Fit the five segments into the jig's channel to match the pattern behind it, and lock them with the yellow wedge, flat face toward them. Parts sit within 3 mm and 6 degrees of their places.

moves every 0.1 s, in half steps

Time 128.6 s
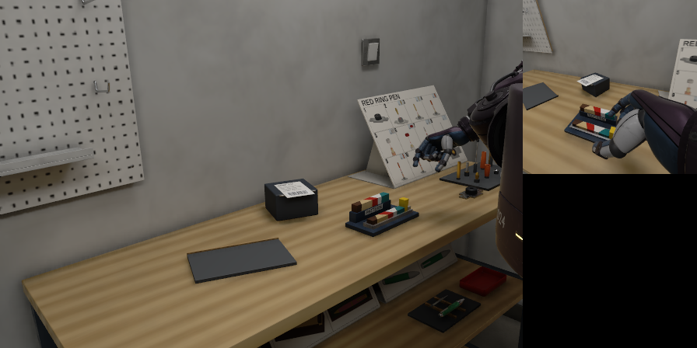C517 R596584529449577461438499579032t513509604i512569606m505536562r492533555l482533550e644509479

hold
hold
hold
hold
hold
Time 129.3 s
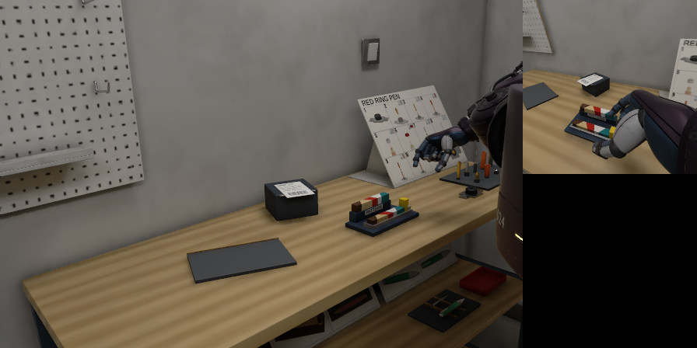C517 R596584529449577461438499578032t513509604i512569606m505536562r492533555l482533550e644509479

done
